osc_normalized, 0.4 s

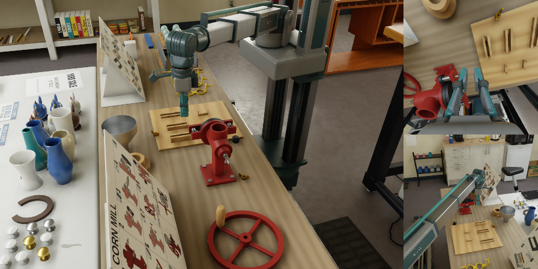R 678 497 164, 0 0 -100, -38 -92 0, 14. Base. Camera 999 1444 771, -30 -76 -58, -93 38 -1

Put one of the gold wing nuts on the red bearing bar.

[0.243, -0.413, -0.321, -0.007, -0.002, -0.441, 0.71, 0.000, 0.000, 0.000]
